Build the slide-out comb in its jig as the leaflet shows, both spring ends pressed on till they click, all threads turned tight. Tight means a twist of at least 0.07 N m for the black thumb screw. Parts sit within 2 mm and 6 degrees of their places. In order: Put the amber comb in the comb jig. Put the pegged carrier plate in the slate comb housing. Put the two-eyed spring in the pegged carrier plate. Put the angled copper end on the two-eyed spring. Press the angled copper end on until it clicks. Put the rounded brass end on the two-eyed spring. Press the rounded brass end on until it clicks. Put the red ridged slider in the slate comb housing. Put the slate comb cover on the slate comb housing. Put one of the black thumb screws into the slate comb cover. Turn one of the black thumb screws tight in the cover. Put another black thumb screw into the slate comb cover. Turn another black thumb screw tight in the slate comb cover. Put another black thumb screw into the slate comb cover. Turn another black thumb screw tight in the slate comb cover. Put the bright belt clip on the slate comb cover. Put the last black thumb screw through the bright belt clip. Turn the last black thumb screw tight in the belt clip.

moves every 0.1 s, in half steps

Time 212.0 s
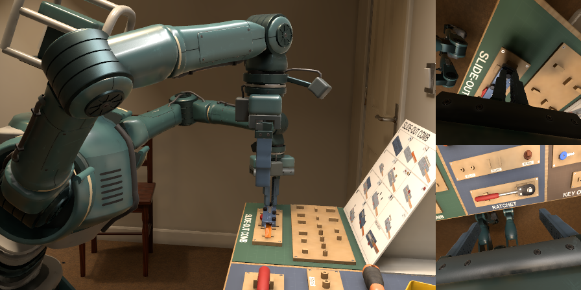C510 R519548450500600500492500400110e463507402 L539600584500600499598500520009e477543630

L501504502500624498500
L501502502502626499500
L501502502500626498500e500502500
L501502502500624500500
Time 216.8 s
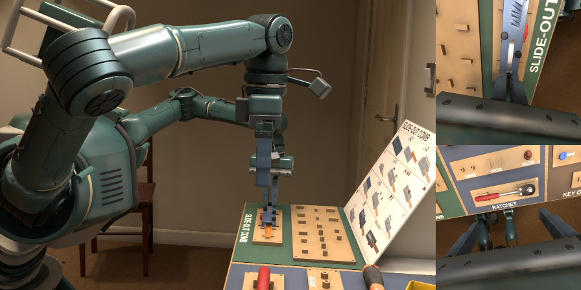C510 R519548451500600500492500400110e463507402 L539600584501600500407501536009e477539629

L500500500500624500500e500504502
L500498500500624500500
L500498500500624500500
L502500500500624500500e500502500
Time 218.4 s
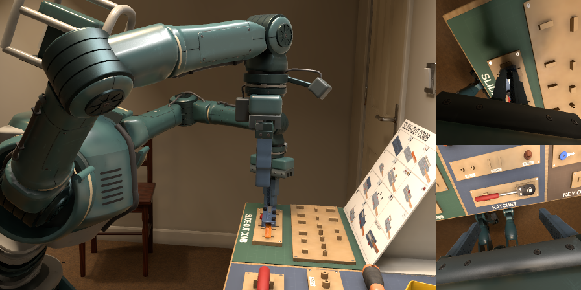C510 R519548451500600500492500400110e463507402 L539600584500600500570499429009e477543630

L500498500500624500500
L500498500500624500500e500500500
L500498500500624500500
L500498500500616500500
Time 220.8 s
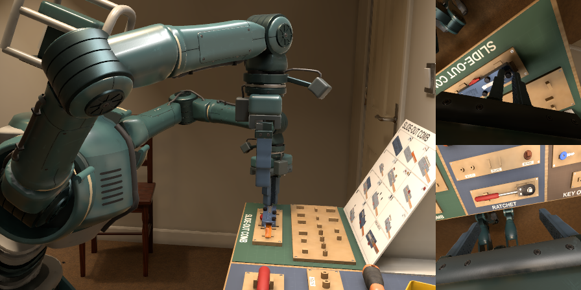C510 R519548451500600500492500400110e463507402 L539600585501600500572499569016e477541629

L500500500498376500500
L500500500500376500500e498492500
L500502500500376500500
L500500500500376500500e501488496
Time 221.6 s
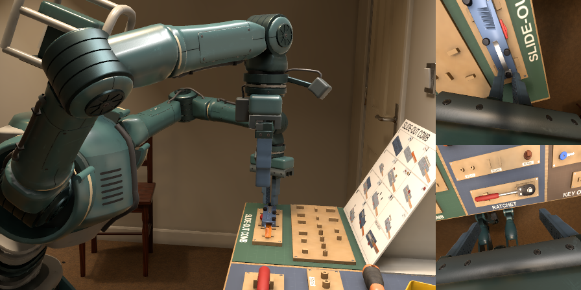C510 R519548451500600500492500400110e463507402 L539600585501600500417501556016e477539629

L500500500500376502500
L500500498500376500500e501488496
L500500500500376500500
L500500500500384500500
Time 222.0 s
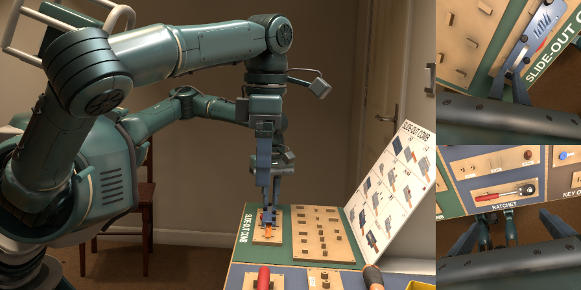C510 R519548451500600500492500400110e463507402 L539600585501600500404501471016e477537628

L500500500500426500500
L500500500500470500500
hold
hold
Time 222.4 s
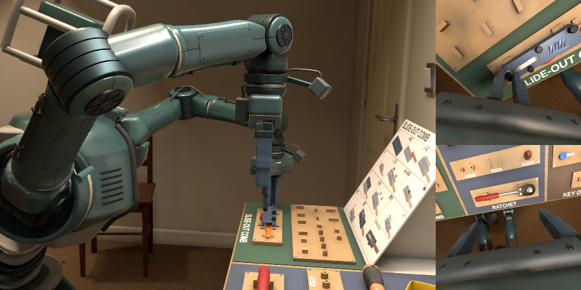C510 R519548451500600500492500400110e463507402 L539600585501600500419500441016e477538629

L500500500500550500484e500500500
L500500500500600500500
L500500500500622500500e500502500
L500500500500624500500
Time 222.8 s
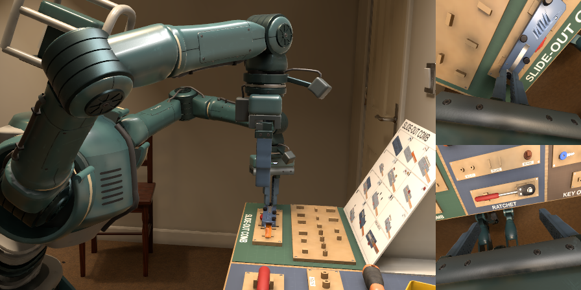C510 R519548451500600500492500400110e463507402 L539600584500600500400500493009e477538629

L500500500500624500500
L502500500500624500500e500504502
L502500500500624500500
L502500500500624500500
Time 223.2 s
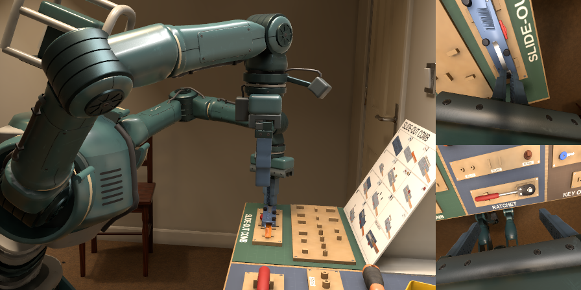C510 R519548451501600500492500400110e463507402 L539600584500600500432500573009e477539629

L502500500500624498500e500506502
L502500500499624498500
L502500500500624500500e500500500
L502500500500624500500
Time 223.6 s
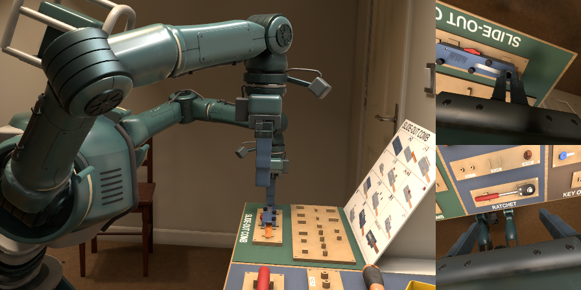C510 R519548451500600500492500400110e463507402 L539600585500600500514500599009e477540629

L502500500500624500500
L502500500499624498500e500502500
L502500500499624498500
L500500500500624498500
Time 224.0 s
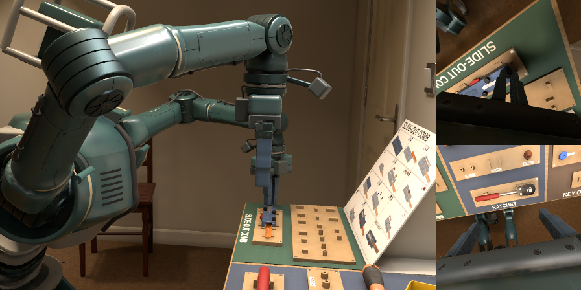C510 R519548451500600500492500400110e463507402 L539600585500600499586500551009e477541629

L500500500500624500500
L500500500500624500500e502500499
L500500500500624500500
L500500500500624498500
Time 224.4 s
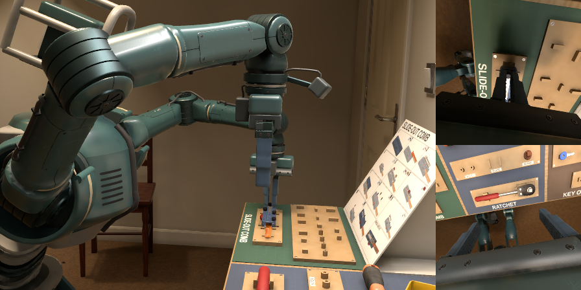C510 R519548451500600500492500400110e463507402 L539600585500600500594500465009e477542630

L500500500500624500500
L500500500500624500500e500500500
L500500500500624500500
L500500500500624498500
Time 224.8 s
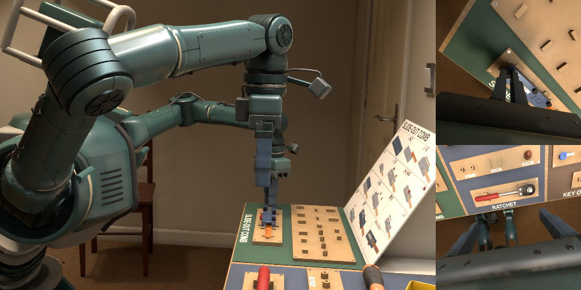C510 R519548451500600500492500400110e463507402 L539600584500600500532500405009e477543630

L500500500500624498500
L500500500500616500500e500500500
L500500500500574500500
L500500500500530500500
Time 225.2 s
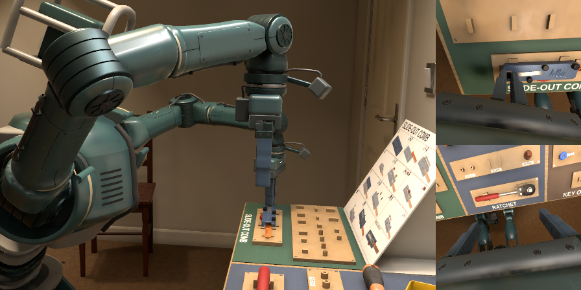C510 R519548451500600500492500400110e463507402 L539600584500600500458500409009e477544630

hold
hold
L502500500500450500510
L502500500500400500506
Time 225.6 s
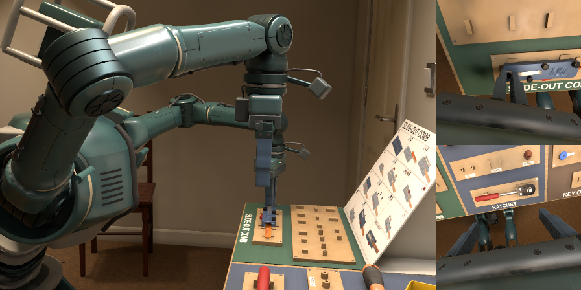C510 R519548451500600500492500400110e463507402 L539600584500600500467500406013e477544630

L500500500500378500500e500492498
L498500500500376500500
L500498500500376500500
L500500502500376500500
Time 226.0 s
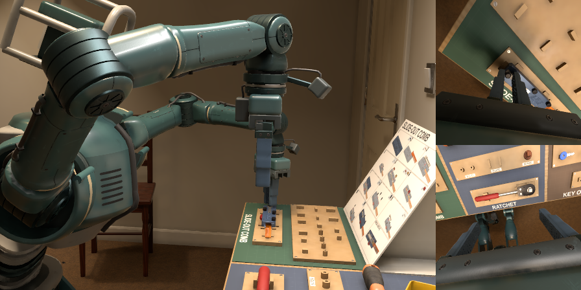C510 R519548451500600500492500400110e463507402 L539600584501600500552500415015e477543630

L500500500500376500500e500492498
L500502500500376500500
L500500500500376500500
L500500500500376500500e500494498
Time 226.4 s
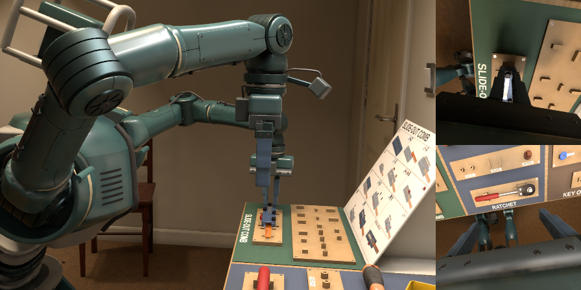C510 R519548451500600500492500400110e463507402 L539600585501600500597499476015e477542630

L500500500500376500500
L500500498500376500500
L500500500498376500500e498498501
L500500500498376500500
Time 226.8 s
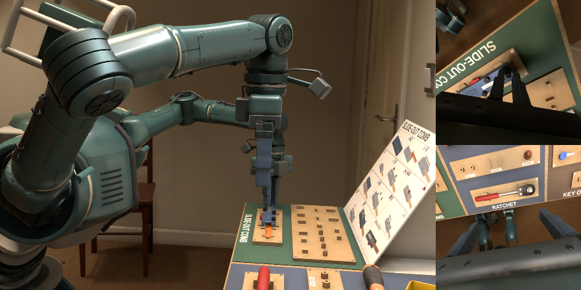C510 R519548451500600500492500400110e463507402 L539600584501600500572500569015e477541629

L500500500500376500500e498492500
L500500500500376502500
L500500500500376500500e500492498
L500500500500376500500
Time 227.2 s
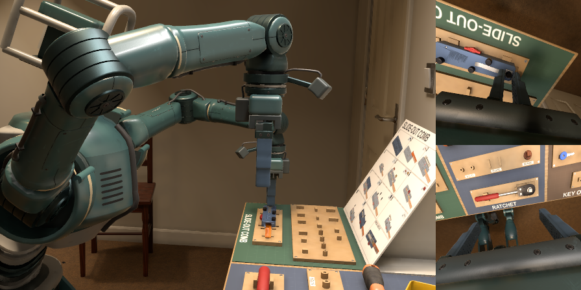C510 R519548451500600500492500400110e463507402 L539600585500600500492500600015e477540629

L500500500500376500500
L500500500500376500500e499490498
L500500500500376500500
L500498500500376500500
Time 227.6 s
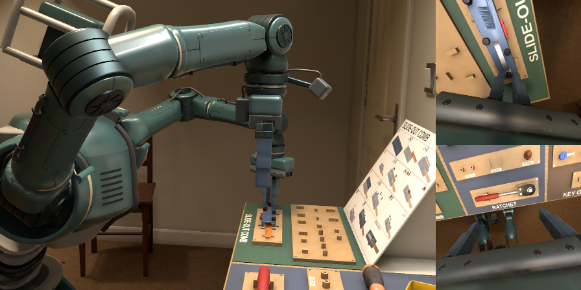C510 R519548451500600500492500400110e463507402 L539600585501600500417500556015e477539629

L500500500498376500500e498494500
L500500500498376500500
L500500500500376500500
L500500500500384500500e500494498
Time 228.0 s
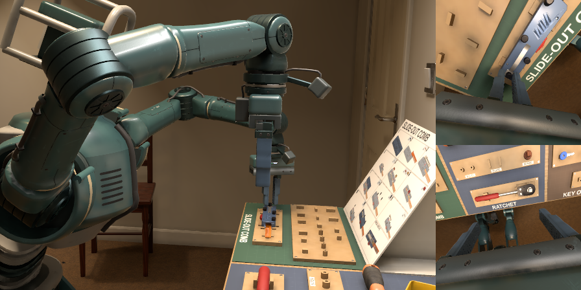C510 R519548451500600500492500400110e463507402 L539600585501600500404501470015e477538629

L500500500500426500500
hold
L500500500500496500500
hold
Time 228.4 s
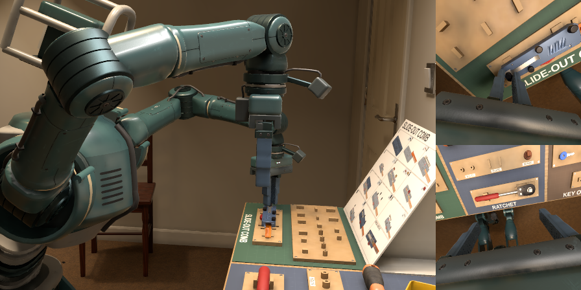C510 R519548451500600500492500400110e463507402 L539600585501600500419500441015e477537628

L500500500500508500485
L500500500500550500500
L500500500500594500500
L500500500500618500500e502506500
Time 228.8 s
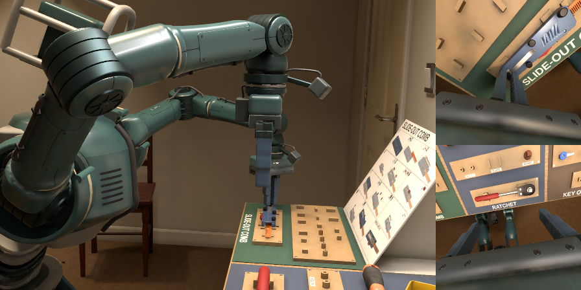C510 R519548451500600500492500400110e463507402 L539600584500600500404500471009e477538629

L502500500500624500500
L502500500500624500500e500500500
L502500500500624500500
L502500500500624498500
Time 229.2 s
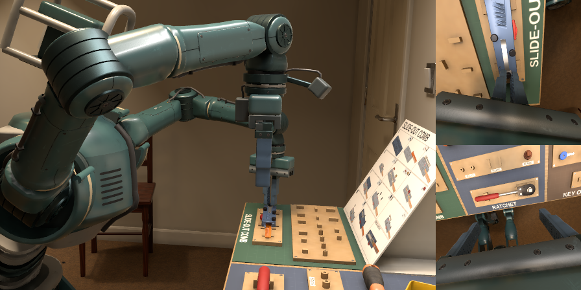C510 R519548451500600500492500400110e463507402 L539600584500600500417500556009e477539629

L502500500500624498500e500506502
L502500500500624498500
L502500500500624500500
L502500500500624500500e500504502
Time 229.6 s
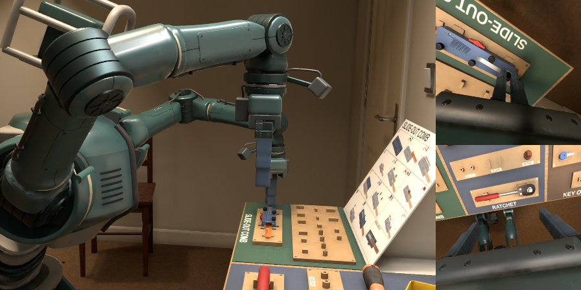C510 R519548451500600500492500400110e463507402 L539600584500600500492500600009e477541629

L502500500500624500500
L502500500499622498500
L502500500499624498500e498502501
L502500500500624498500
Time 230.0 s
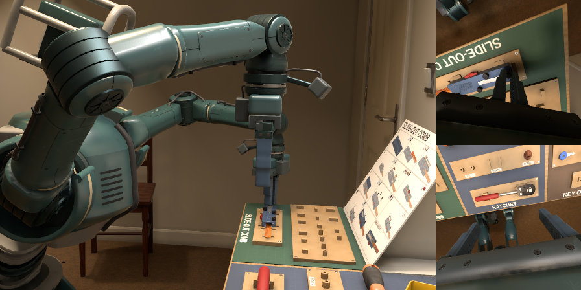C510 R519548451500600500492500400110e463507402 L539600585500600499572500569009e477541630

L502500500500624500500
L500500500500624500500
L500500500500624498500e500500500
L500500500500624498500
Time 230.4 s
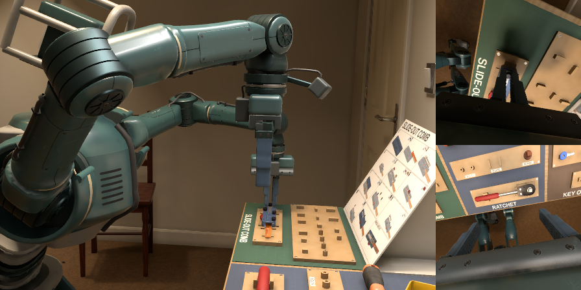C510 R519548451500600500492500400110e463507402 L539600585501600499599499487009e477542630

L500500500500624500500
L500500500500624500500
L500500500500624500500e500500500
L500500500500624498500
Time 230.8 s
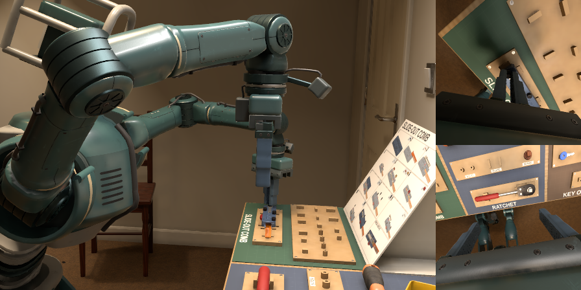C510 R519548451500600500492500400110e463507402 L539600585500600500552499415009e477543630

L500500500500624500500
L500500500500624500500e500502500
L500500500500616500500
L500500502500574500500
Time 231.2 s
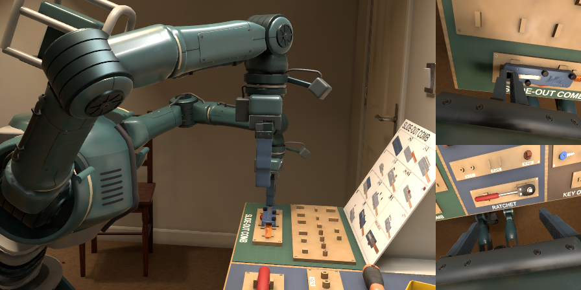C510 R519548450500600500492500400110e463507402 L539600584500600500468500405009e477544630

hold
L500500502500504500500
hold
L500500502500492500510
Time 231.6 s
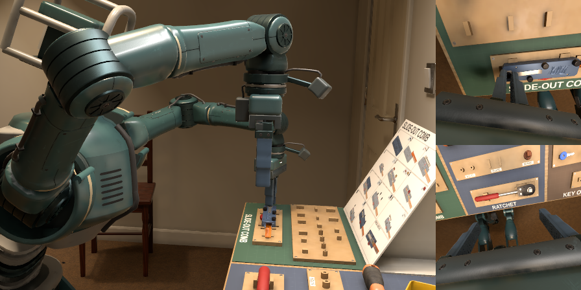C510 R519548451500600500492500400110e463507402 L539600584500600500456500410009e477544630

L500500502500454500507
L500500500500410500500e498496501
L500500500500388500500
L500500498500386500500
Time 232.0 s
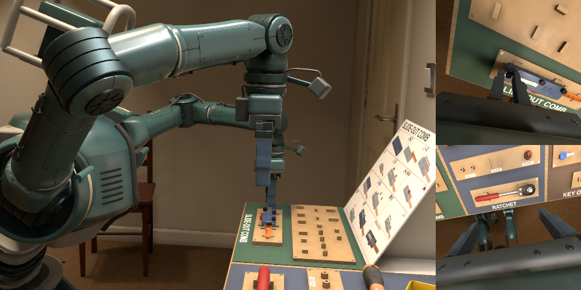C510 R519548451500600500492500400110e463507402 L539600585500600500517500402016e477544630

L500500500500386500500e500494498
L500500500500386500500
L500498500500384500500
L500500500500384500500e498492500
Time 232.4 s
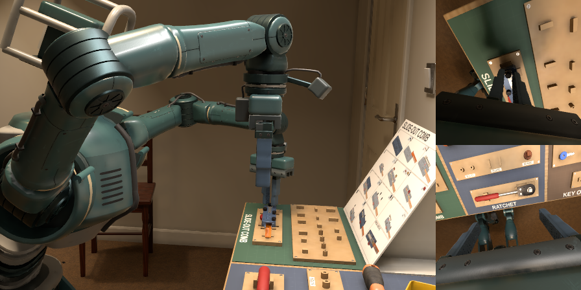C510 R519548451500600500492500400110e463507402 L539600585500600500584499446016e477543630

L500500500500384500500
L500500500500386500500
L500502500500386500500
L500500500500386500500e500494498
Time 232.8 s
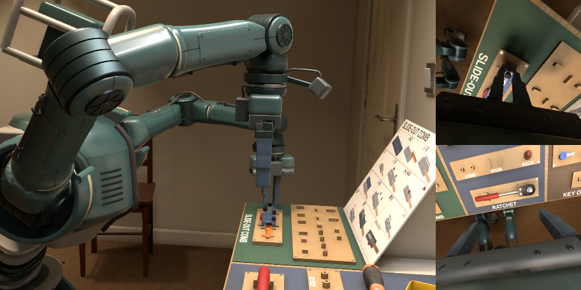C510 R519548451500600500492500400110e463507402 L539600585501600500597499525016e477542630

L500500500500384500500
L500500500500384500500
L500500500500386500500e500492498
L500500500500386500500
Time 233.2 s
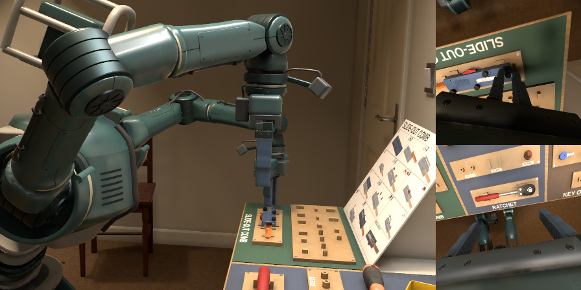C510 R519548451500600500492500400110e463507402 L539600585501600500547499588016e477541629

L500498498498384500500
L500500500498384500500e498494500
L500500500500386500500
L500500500500386500500
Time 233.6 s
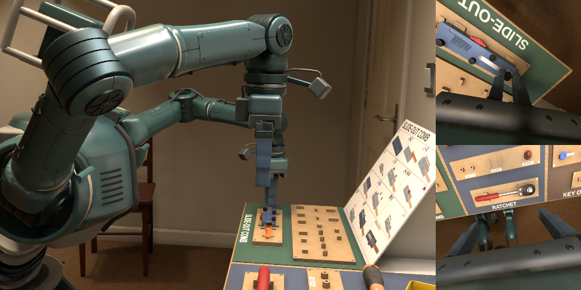C510 R519548451500600500492500400110e463507402 L539600584501600500466500594016e477540629

L500500500500384502500
L500500500500384500500e500494498
L500500500500384500500
L500500500500394500500
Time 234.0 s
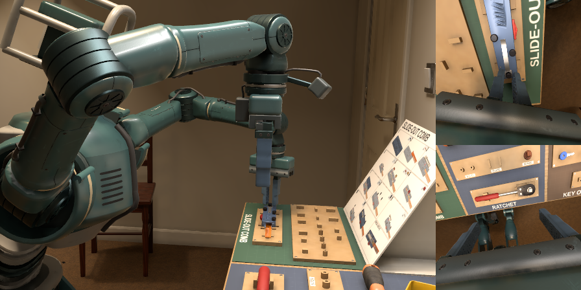C510 R519548451500600500492500400110e463507402 L539600585500600500408500539016e477539629

L500500500500432500500e498494500
L500500500500474500500
hold
hold
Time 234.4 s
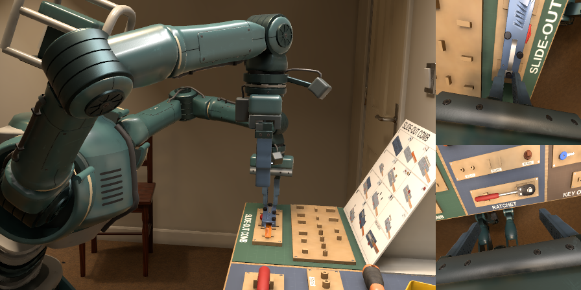C510 R519548451500600500492500400110e463507402 L539600585500600500402500519016e477538629

L500502500500550500484
L500500500500598500500
L500500500500620500500e500504502
L502500500500624500500
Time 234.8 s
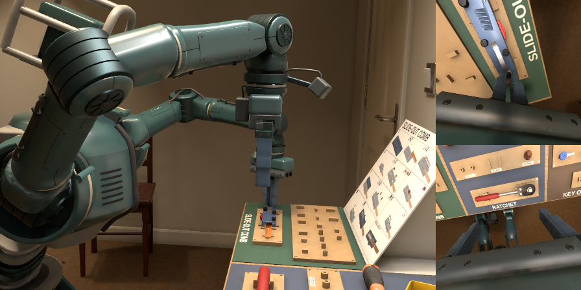C510 R519548451500600500492500400110e463507402 L539600585500600500435500576009e477540629

L502500500500626500500
L502500500500624500500e500506502
L502500500500624500500
L502500500500624500500e498500501
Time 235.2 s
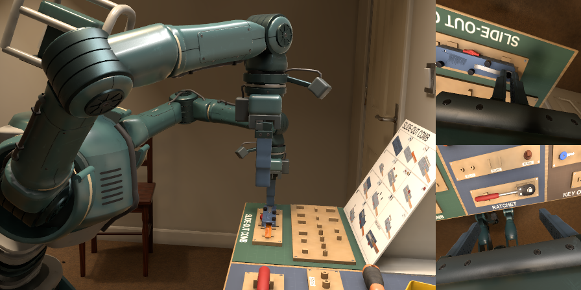C510 R519548451500600500492500400110e463507402 L539600585500600500518500598009e477541629

L502500500498624500500
L502500500500624498500
L502500500500624498500e498500501
L502500500500624498500
